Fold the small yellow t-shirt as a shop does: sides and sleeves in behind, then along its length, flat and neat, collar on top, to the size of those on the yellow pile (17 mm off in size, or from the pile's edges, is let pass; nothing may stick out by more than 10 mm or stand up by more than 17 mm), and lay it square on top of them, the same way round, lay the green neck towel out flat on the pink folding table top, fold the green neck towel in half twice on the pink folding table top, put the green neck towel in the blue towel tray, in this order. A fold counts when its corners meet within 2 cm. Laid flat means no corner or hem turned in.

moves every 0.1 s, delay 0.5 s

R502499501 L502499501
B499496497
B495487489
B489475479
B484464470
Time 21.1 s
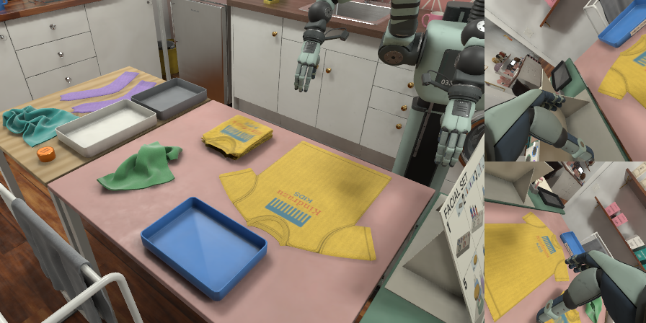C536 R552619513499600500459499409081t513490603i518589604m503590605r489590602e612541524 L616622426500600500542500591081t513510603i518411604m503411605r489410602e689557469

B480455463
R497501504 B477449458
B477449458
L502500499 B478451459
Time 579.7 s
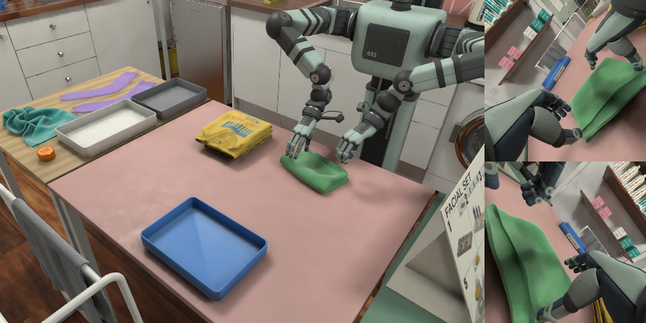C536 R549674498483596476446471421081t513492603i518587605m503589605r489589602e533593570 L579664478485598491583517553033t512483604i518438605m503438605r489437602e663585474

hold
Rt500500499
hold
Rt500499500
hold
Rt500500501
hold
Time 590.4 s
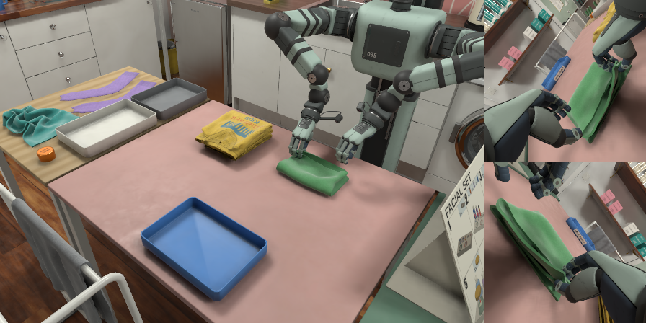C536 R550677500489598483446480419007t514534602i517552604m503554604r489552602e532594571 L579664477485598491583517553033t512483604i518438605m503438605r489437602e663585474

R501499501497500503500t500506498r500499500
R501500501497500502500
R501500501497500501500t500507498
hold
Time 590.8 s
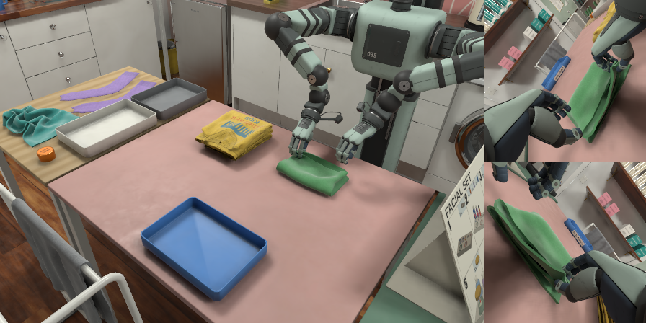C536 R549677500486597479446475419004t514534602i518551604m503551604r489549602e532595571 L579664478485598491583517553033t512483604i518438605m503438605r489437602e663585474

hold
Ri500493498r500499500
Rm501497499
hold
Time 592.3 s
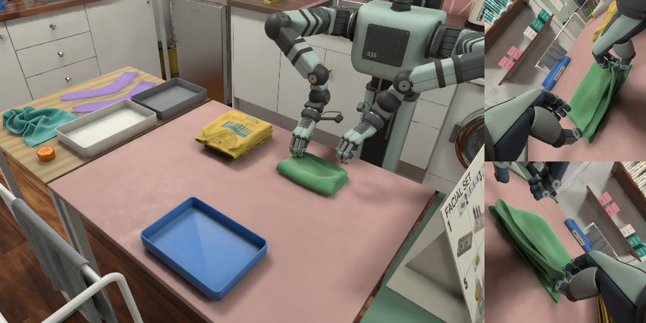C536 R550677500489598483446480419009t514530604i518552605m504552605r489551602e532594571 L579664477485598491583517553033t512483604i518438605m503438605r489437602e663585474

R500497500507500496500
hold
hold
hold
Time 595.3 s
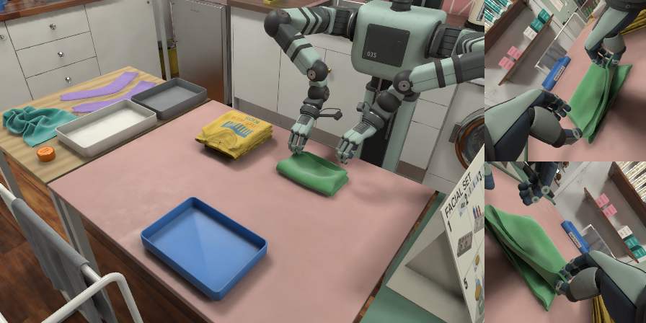C536 R547672498485596477447473420003t513534602i518550605m503549605r489546602e532592572 L579664478485598491583517553033t512483604i518438605m503438605r489437602e663585474

Ri500493498
hold
hold
R503501502
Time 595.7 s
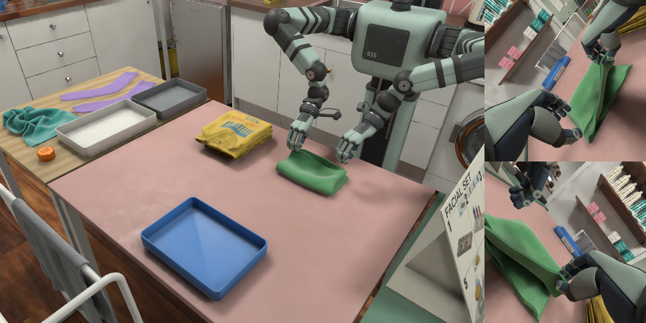C536 R545669497479593469448463423003t513534603i518550605m503549605r489545602e531592573 L579664478485598491583517553033t512483604i518438605m503438605r489437602e663585474

R504503503r500499500
R504504503501500499500
R504504503502500499500
R505504503502500499500
R504505504502500499500
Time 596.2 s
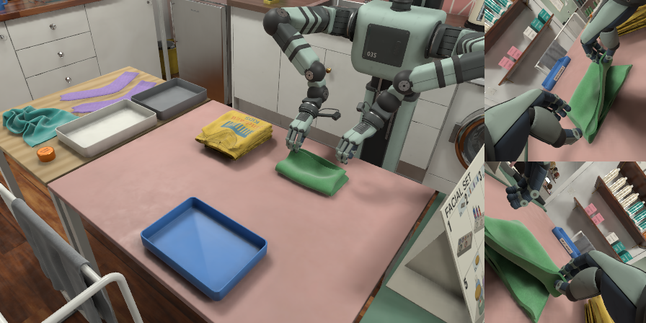C536 R545669497479593469448463423003t513534603i518549605m503549605r489545602e531591573 L579664478485598491583517553033t512483604i518438605m503438605r489437602e663585474

R504505503502500498500
R503506503503500498500
R502506503503500498500
R502506503503500498500
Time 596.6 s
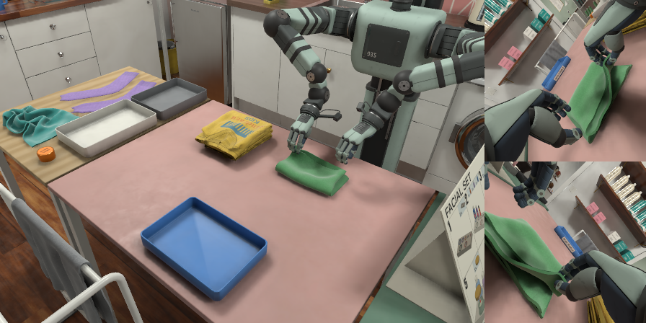C536 R547671498480594471448465422003t513534603i518549605m503549605r489544602e531593573 L579664478485598491583517553033t512483604i518438605m503438605r489437602e663585474

R502505502503500498500
R502504501503500498500
hold
hold
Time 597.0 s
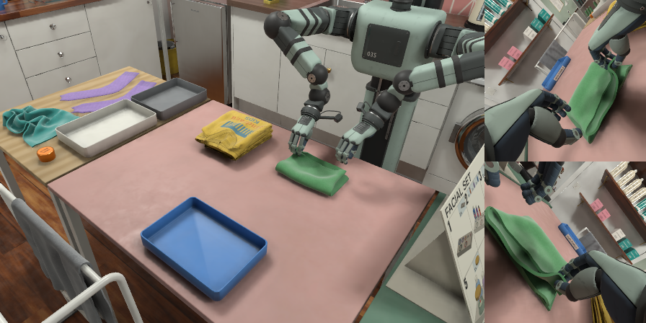C536 R548674499483595475447470421003t513534603i518549605m503549605r489544602e532594572 L579664478485598491583517553033t512483604i518438605m503438605r489437602e663585474

hold
R501499501501500499500
R501500502503500498500
R501500502504500498500t500506498i499495498m500497499r500502500
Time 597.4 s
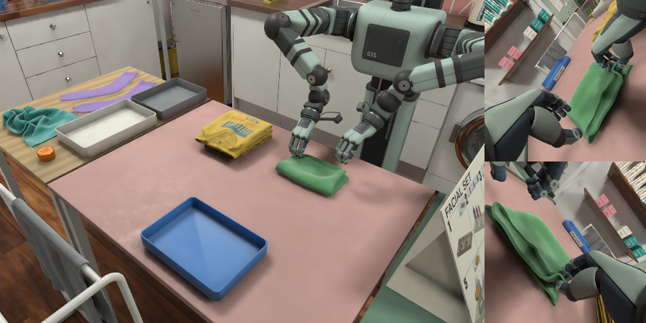C536 R549676500486597479446474420003t513533603i518549605m503549605r489544602e532594571 L579664477485598491583517553033t512483604i518438605m503438605r489437602e663585474

R501500502504500498500t500499500i499499499m500501500r500505500
R501500502503500498500t499493501i500504500m500504500r500508500
R501500502503500498500t499494501i500502500m500503500e499502501
R502500503503500498500t499491501i500506500m500506500r500507500e499503501
R503500504t500495501i500503501m500503501r500504500
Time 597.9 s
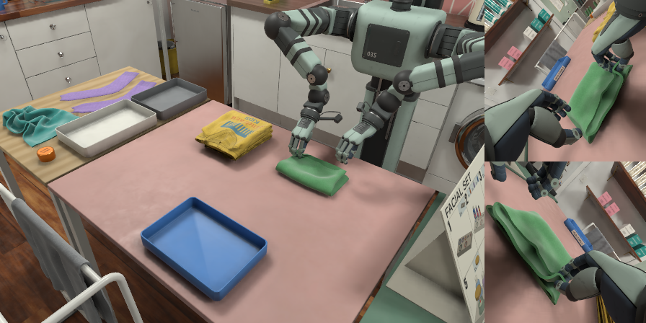C536 R549677500488598481446478419003t513533603i518549605m503549605r489544602e532594571 L579664478485598491583517553033t512483604i518438605m503438605r489437602e663585474

R503499504501500499500t500494500i500506500m500505500r500506500
R503499505t500498500i500503500m500503500r500502500
R503499505t500496500i500506500m500506500r500505500
Rt500499500i500501500m500502500r500502500
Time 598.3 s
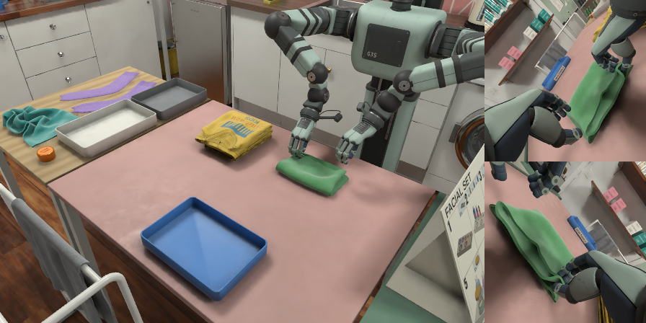C536 R550677501491599487445484418013t512527604i518552605m503552605r489552602e532594571 L579664478485598491583517553033t512483604i518438605m503438605r489437602e663585474

R501495502499500501500t500496500i500503500m500504500r500505500
R502492503497500502500t500498500i500501500m500501500r500502500
R502490502495500503500t500495500i500504500m500504500r500505500
R501489502495500503500t500493500i500506500m500506500r500506500
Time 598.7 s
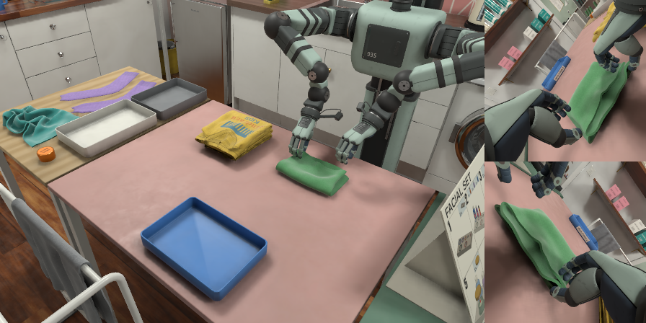C536 R551677502492599488445486418024t512522604i518558605m503558605r489557602e532594572 L579664478485598491583517553033t512483604i518438605m503438605r489437602e663585474

R500490501496500503500
R501492501496500503500
R501492501496500503500
R501492501497500502500
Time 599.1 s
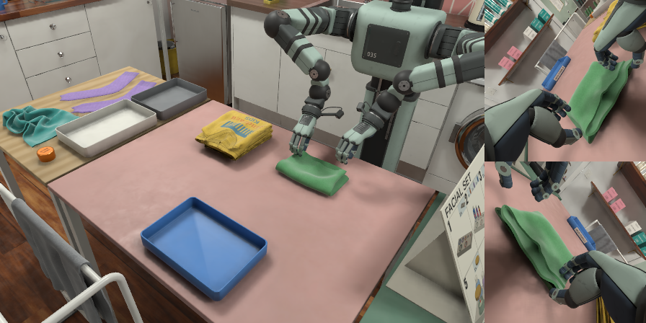C536 R551675503490598485445482418029t512519604i518561605m503560605r489561602e532593572 L579664477485598491583517553033t512483604i518438605m503438605r489437602e663585474

R501493501497500502500
R500494501497500502500
hold
hold
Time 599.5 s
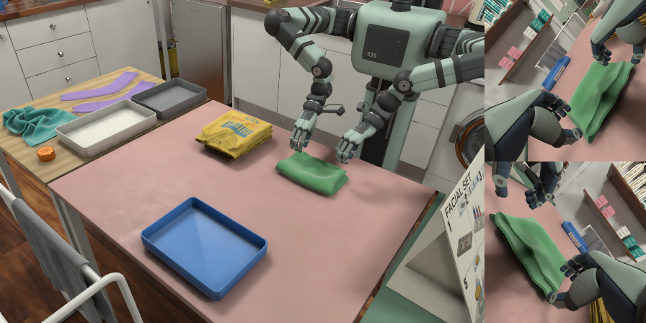C536 R551670503485596478447473420041t512513604i518566605m503566605r489566602e532591572 L579664477485598491583517553033t512483604i518438605m503438605r489437602e663585474

hold
hold
hold
hold
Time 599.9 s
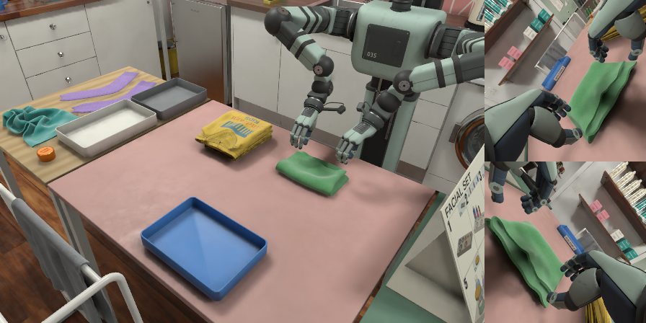C536 R551668503483595474447469421041t512513604i518566605m503566605r489566602e532590572 L579664478485598491583517553033t512483604i518438605m503438605r489437602e663585474

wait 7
R501499499501499500500t500497500i500502500m500503500r500503500 L500501501t500503500i500497500m500497500r500497500
R502499498502497499500t500498500i500501500m500501500r500502500 L499502500t500502500i500499500m500498500r500499500
R502500497502496498500t500495500i500504500m500504500r500505500 L499502500499501501500t500505500i500496500m500495500r500496500
R501500497502496498500t501499500i500501500m500501500r500501500 L499503500t501502500i500499500m500499500r500499500
R502500497502496499500t501496500i500504500m500504500r500504500 L498504500499501501500t501504500i500496500m500496500r500496500
R503501496502496499500t500499500i500501500m500501500r500501500 L498504500t500501500i500499500m500499500r500499500
R502501497502497498500t500496500i500505500m500504500r500504500 L499504500500501501500t500504500i500495500m500496500r500496500
R501501498502497498500t500499500i500501500m500501500r500501500 L499505500t500501500i500499500m500499500r500499500
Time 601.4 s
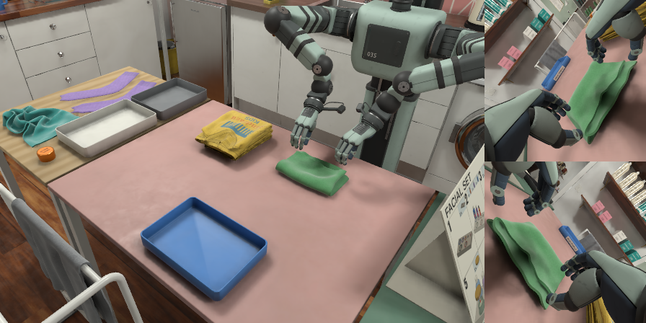C536 R551668502485596476450472418045t512510604i518568605m503568605r489569602e531589573 L579665477485598490583518553037t512485604i518436605m503435605r489435602e663585473

R501502498t500496500i500504500m500504500r500504500 L500505500t500504500i500496500m500496500r500496500
R501503499501498500500t500494500i500505500m500506500r500505500 L500505501t500506500i500494500m500494500r500494500
R502504501 L500506501t500506500
R501505501 L500506501
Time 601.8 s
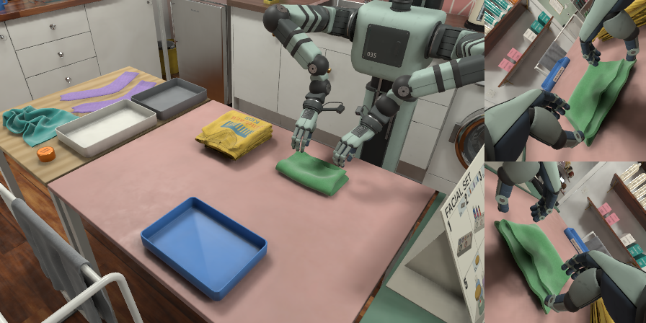C536 R552669500489597479454476414051t513508604i518571605m503571605r489572602e531589575 L578667477483598490584520551043t513488604i518433605m503432605r489432602e663587473

R501507501 L501506501
R501508501 L501507501
R500508501 L500507501
R500507501 L500506501
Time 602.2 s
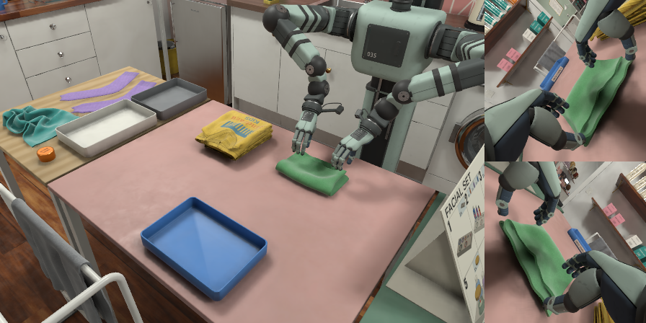C536 R552671499490597480457478413062t513502604i518576605m503577605r489577602e531589575 L577670477483598490584520551054t512494605i518427605m503427605r489426602e662589473

R501505501 L500505501
R501504501 L501505501
R501504501 L501505501
R501504501 L500504501
